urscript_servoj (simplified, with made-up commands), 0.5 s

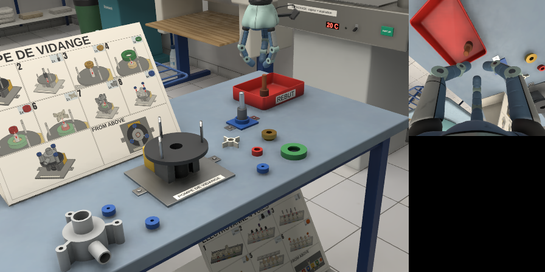R joints 9 44 61 2 67 -129, 619 -99 134, 1 0 -100, -49 87 0, 27, tips 0 -21 147, 18 11 146, -18 11 147. Torso joints 274. Base. Camera -247 751 514, 72 -54 -44, -62 -78 -5
servoj([0.1591, 0.7641, 1.0619, 0.0287, 1.1744, -2.2561])
rq_move(207)
set_thumb([0.000, -0.021, 0.147])
set_index([0.018, 0.011, 0.146])
set_middle([-0.018, 0.011, 0.147])
set_torso([0.274])
set_base([0.000, 0.000, 0.0000])

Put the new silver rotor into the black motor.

servoj([0.0052, 0.6252, 1.3263, 0.0070, 1.0502, -2.0972])
rq_move(208)
set_index([0.019, 0.011, 0.146])
set_middle([-0.019, 0.011, 0.147])
